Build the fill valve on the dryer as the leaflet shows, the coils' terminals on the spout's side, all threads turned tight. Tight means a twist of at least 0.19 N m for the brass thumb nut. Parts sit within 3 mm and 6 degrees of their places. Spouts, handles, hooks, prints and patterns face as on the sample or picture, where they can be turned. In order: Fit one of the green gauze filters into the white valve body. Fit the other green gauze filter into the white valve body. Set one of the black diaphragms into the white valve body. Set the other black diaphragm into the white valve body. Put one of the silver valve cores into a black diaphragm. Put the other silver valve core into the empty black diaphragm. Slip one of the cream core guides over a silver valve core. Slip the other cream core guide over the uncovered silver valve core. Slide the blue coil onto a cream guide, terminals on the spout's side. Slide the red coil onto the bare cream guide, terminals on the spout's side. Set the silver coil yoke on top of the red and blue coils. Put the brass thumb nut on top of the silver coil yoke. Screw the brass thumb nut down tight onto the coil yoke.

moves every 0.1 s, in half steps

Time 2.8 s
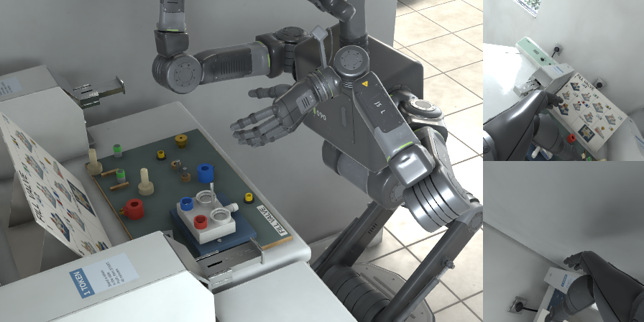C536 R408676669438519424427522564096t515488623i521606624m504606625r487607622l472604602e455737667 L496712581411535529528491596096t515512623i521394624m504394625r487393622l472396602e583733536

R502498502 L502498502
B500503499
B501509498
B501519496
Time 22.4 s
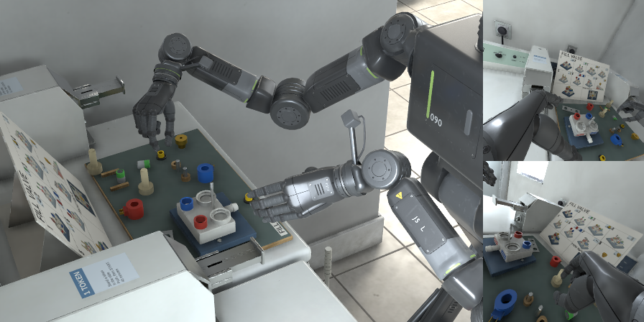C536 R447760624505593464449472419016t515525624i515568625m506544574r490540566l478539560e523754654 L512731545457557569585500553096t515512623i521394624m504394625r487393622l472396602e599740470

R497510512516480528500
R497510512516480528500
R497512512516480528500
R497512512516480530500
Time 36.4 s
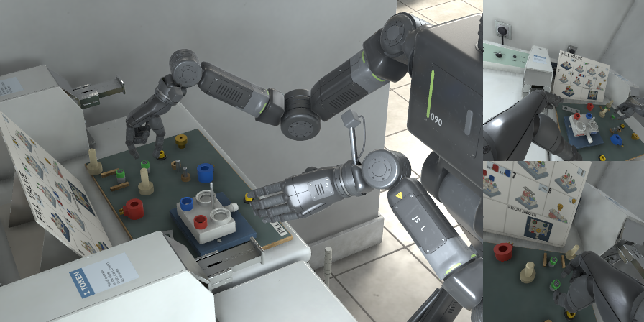C536 R437770628501598479400501497016t516525624i516569626m506543574r490540566l478539559e528760650 L512731545457557569585500553096t515512623i521394624m504394625r487393622l472396602e599740470

R494524490
R500518492
hold
hold
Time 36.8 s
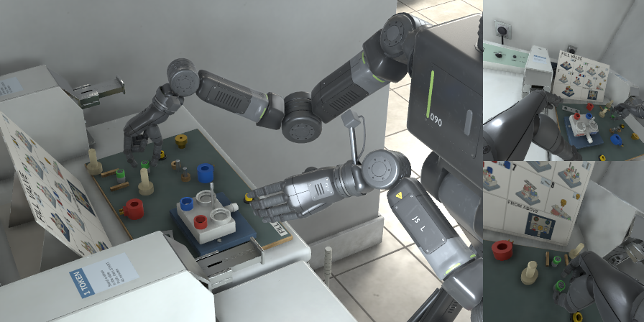C536 R435774627501598479400500497016t516525624i516569626m506543574r490540566l478539559e529761649 L512731545457557569585500553096t515512623i521394624m504394625r487393622l472396602e599740470

hold
R502498498t500502500i500495499
R502500500t500504500i500493499
Rt500504500i500494500
R504500499t500504500i500496500
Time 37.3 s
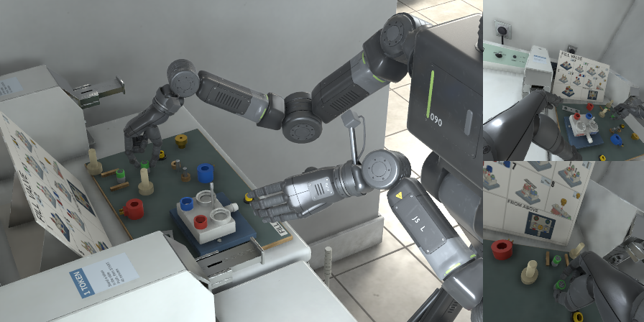C536 R435774627501598479400500497010t516529624i516563626m506543574r490540566l478539559e529761649 L512731545457557569585500553096t515512623i521394624m504394625r487393622l472396602e599740470

Rt499504500i500496500
R502500498t499504500i500495500
R502498500t499500500i500499500
R502494500t501504498i501495498m500500499r500500499l501500499
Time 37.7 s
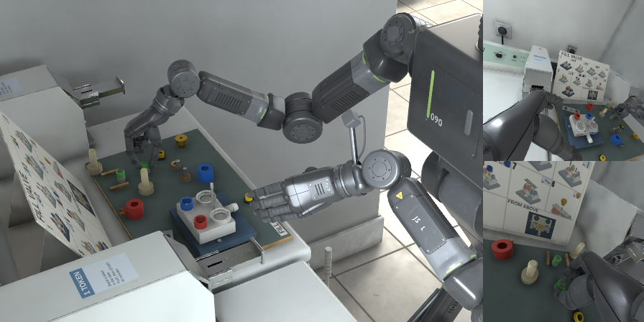C536 R436775627501598479400500497008t515530625i516561626m506543574r490540566l478539559e529761649 L512731545457557569585500553096t515512623i521394624m504394625r487393622l472396602e599740470

R502482500t501509497i501491496m500500497r500500497l501500497
R503468497t501510497i501491497
R511448488m500500497r500500497
R518438473m500500497r500500497l501500498
